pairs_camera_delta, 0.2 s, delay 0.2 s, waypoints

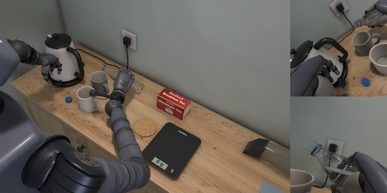R -115 -97 1216, -10 -24 97, 42 -89 -18, 12, tips 16 28 122, 21 63 123, 4 48 124, -12 55 120, -28 64 108. L -391 -88 1111, -3 70 72, -46 63 -63, 31, tips 15 -15 124, 15 -79 125, 7 -44 74, -10 -40 66, -21 -40 59. Camera 902, 3 -69 -72

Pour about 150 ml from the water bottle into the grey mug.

R: position x=-1 y=+0 z=+0 rotation rx=-0.3 ry=+0.3 rz=-0.4 grip=-12 thumb thumb_x=+1 thumb_y=+20 thumb_z=-6 index index_x=+0 index_y=-6 index_z=-1 middle middle_x=+0 middle_y=-5 middle_z=-2 little little_x=+0 little_y=-1 little_z=+0 | L: position x=-1 y=-3 z=-3 rotation rx=-0.1 ry=-0.4 rz=-0.2 grip=+1 thumb thumb_x=+0 thumb_y=+0 thumb_z=+0 index index_x=+0 index_y=+0 index_z=+0 middle middle_x=+0 middle_y=+0 middle_z=-1 ring ring_x=+0 ring_y=+0 ring_z=+0 little little_x=+0 little_y=+1 little_z=+1
